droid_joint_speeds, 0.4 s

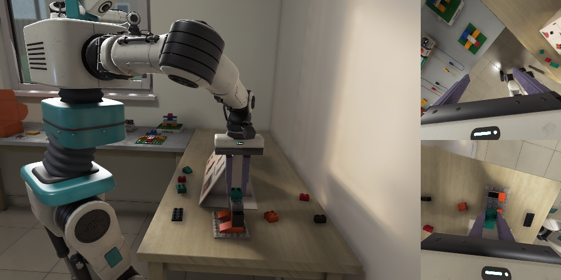R joints 82 100 -105 124 -102 71 -21, 276 -447 101, 0 -1 -100, -72 69 -1, 31. L joints -27 132 36 95 127 -89 27, 435 341 395, 0 0 -100, 0 -100 0, 128. Torso joints 387. Base. Camera -270 -864 445, 69 67 -27, 70 -72 3

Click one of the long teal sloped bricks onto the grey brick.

[0.02, 0.02, 0.04, 0.02, 0.03, 0.05, 0.00, 0.64, 0.01, -0.01, -0.01, 0.01, -0.01, 0.00, 0.00, 0.00, 0.001, 0.000, 0.000, 0.000]
